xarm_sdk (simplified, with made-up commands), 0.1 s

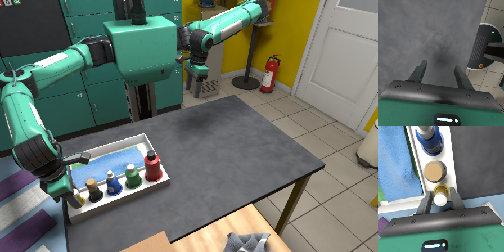R 726 -448 64, 0 17 -99, 100 0 0, 42. L 491 68 183, 1 -17 -98, -100 0 -1, 66. Base. Camera 1254 -341 667, -70 36 -61, 45 89 1
right.set_servo_cartesian([725.5, -448.4, 63.8, -180.0, -9.8, 90.0])
right.set_gripper_position(327)
left.set_servo_cartesian([491.1, 68.0, 183.1, -179.3, -10.0, -90.2])
left.set_gripper_position(512)
base.move(0.0, 0.0, 0.0)

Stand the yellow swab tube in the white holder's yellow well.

right.set_servo_cartesian([725.5, -447.5, 67.3, -180.0, -9.8, 90.0])
left.set_servo_cartesian([490.9, 68.0, 183.2, -179.2, -10.0, -90.2])
base.move(-0.1, 0.0, 0.0)
